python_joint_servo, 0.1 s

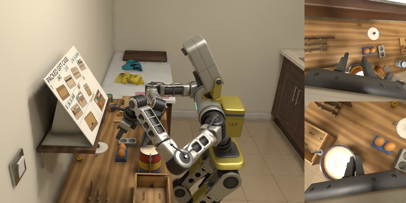R joints 89 -3 -80 98 -111 87 58, 377 154 141, 32 28 -91, 67 -74 1, 5. L joints 81 56 -46 104 -92 99 29, 480 249 254, 38 -26 -89, -30 -94 15, 40. Torso joints 351. Base. Camera 336 1408 981, 1 -90 -43, -100 -2 3
right.servo_j([1.550, -0.055, -1.403, 1.710, -1.941, 1.517, 1.010])
right.gripper.move(0.005)
left.servo_j([1.406, 0.972, -0.807, 1.814, -1.611, 1.734, 0.510])
left.gripper.move(0.040)
torso.move(0.351)
base.move(0.000, 0.000, 0.000)

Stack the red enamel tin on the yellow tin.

right.servo_j([1.548, -0.055, -1.404, 1.709, -1.940, 1.515, 1.009])
right.gripper.move(0.024)
